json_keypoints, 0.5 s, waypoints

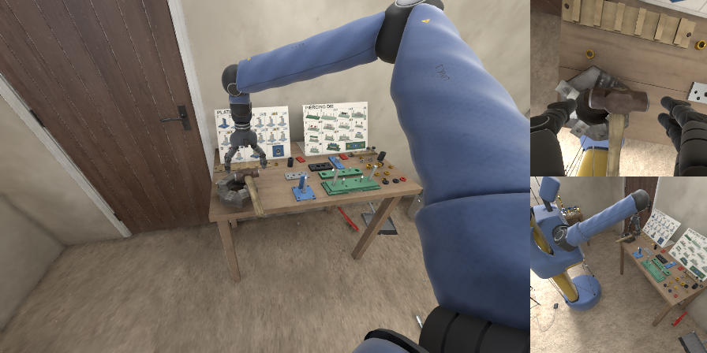R 795 -98 925, 0 0 -100, 7 -100 0, 138, tips 0 -81 177, 15 80 178, -15 79 178. Base. Head -14 38. Camera 141 -25 1383, 76 -19 -62, -24 -97 0
{"arm": {"points": [795.0, -97.9, 1044.7, 789.2, -18.8, 924.8, 799.9, -176.9, 924.7], "thumb": [0.0, -81.4, 176.8], "index": [15.2, 79.7, 178.4], "middle": [-15.2, 79.5, 177.7]}, "base": [0.0, 0.0, 0.000], "head": [-0.243, 0.663]}

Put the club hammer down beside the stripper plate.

{"arm": {"points": [795.5, -97.8, 1034.3, 791.4, -23.0, 914.3, 800.3, -172.6, 914.4], "thumb": [0.0, -76.4, 176.8], "index": [15.2, 75.7, 178.4], "middle": [-15.2, 74.5, 178.7]}, "base": [0.0, -0.1, 0.000]}
